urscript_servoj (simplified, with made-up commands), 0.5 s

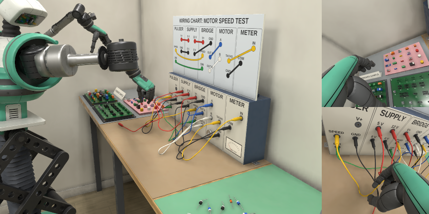R joints 106 58 -106 115 63 -85 119, 504 -237 140, 4 22 -97, 56 -81 -16, 8, tips 15 31 124, 15 63 125, 7 44 74, -10 40 66, -22 39 59. L joints 97 40 -61 108 65 -101 58, 512 113 353, 0 0 -100, -100 0 0, 96, tips 15 12 123, 21 -106 124, 4 -106 125, -13 -107 122, -28 -104 102. Torso joints 253. Base. Camera -320 -1164 510, 67 67 -31, 70 -71 -1
right: servoj([1.8582, 1.0188, -1.8490, 2.0092, 1.0956, -1.4850, 2.0732])
right: rq_move(234)
right: set_thumb([0.015, 0.031, 0.124])
right: set_index([0.015, 0.063, 0.125])
right: set_middle([0.007, 0.044, 0.074])
right: set_ring([-0.010, 0.040, 0.066])
right: set_little([-0.022, 0.039, 0.059])
left: servoj([1.6984, 0.6992, -1.0608, 1.8794, 1.1360, -1.7642, 1.0147])
left: rq_move(0)
left: set_thumb([0.015, 0.012, 0.123])
left: set_index([0.021, -0.106, 0.124])
left: set_middle([0.004, -0.106, 0.125])
left: set_ring([-0.013, -0.107, 0.122])
left: set_little([-0.028, -0.104, 0.102])
set_torso([0.253])
set_base([0.000, 0.000, 0.0000])

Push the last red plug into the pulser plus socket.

right: servoj([1.8040, 1.0477, -1.9636, 2.2351, 0.8171, -1.3020, 1.8505])
right: rq_move(235)
right: set_thumb([0.015, 0.030, 0.124])
right: set_middle([0.007, 0.043, 0.073])
right: set_little([-0.021, 0.039, 0.059])
left: servoj([1.6973, 0.6995, -1.0613, 1.8795, 1.1353, -1.7633, 1.0147])
set_base([0.000, 0.000, 0.0004])
